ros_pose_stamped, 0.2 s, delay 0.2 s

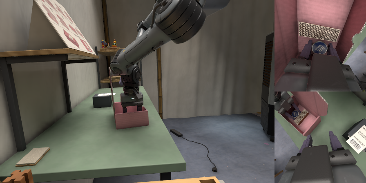R 330 -197 157, 39 50 -77, 79 -61 1, 60. L 329 56 20, 1 -13 -99, -100 -5 0, 54. Base. Camera 396 766 268, -13 -98 -17, -99 14 -6
right_pose: {position: {x: 0.3303, y: -0.1973, z: 0.1566}, orientation: {x: -0.845, y: -0.416, z: -0.304, w: 0.144}}
right_gripper: {position: 0.0600}
left_pose: {position: {x: 0.3285, y: 0.0558, z: 0.0197}, orientation: {x: 0.722, y: -0.689, z: 0.050, w: 0.044}}
left_gripper: {position: 0.0539}
base: {forward: 0.0000, left: 0.0000, turn_left: 0.000}

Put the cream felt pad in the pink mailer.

right_pose: {position: {x: 0.3303, y: -0.1974, z: 0.1565}, orientation: {x: -0.845, y: -0.416, z: -0.304, w: 0.144}}
left_pose: {position: {x: 0.3282, y: 0.0559, z: 0.0312}, orientation: {x: 0.722, y: -0.689, z: 0.050, w: 0.045}}
left_gripper: {position: 0.0682}
base: {forward: -0.0001, left: 0.0000, turn_left: 0.000}
